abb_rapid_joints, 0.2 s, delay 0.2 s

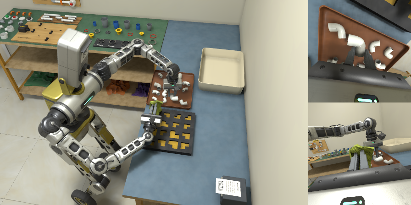R joints 54 4 -73 75 -22 42 -101, 381 223 159, -25 94 21, 97 26 0, 6. L joints 98 79 -104 99 -90 84 -45, 400 437 56, 0 0 -100, -90 -44 0, 26. Torso joints 357. Base. Camera 855 -704 1292, -31 61 -73, 90 44 -2
T_ROB_R: MoveAbsJ [53.5,4.4,-72.9,74.7,-21.8,41.8,-101.5], vmax, fine, tool0;
T_ROB_R: g_MoveTo 5.8;
T_ROB_L: MoveAbsJ [97.6,79.5,-103.7,98.7,-89.6,83.7,-44.8], vmax, fine, tool0;
T_ROB_L: g_MoveTo 26.5;
Set_torso [357.3];
Set_base [0.0,0.0,0.0];

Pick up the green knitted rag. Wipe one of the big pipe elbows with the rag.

T_ROB_R: MoveAbsJ [53.6,4.5,-73.0,74.8,-21.7,41.7,-101.4], vmax, fine, tool0;
T_ROB_R: g_MoveTo 4.4;
T_ROB_L: MoveAbsJ [94.3,78.9,-104.7,98.2,-90.8,79.4,-44.8], vmax, fine, tool0;
T_ROB_L: g_MoveTo 16.7;
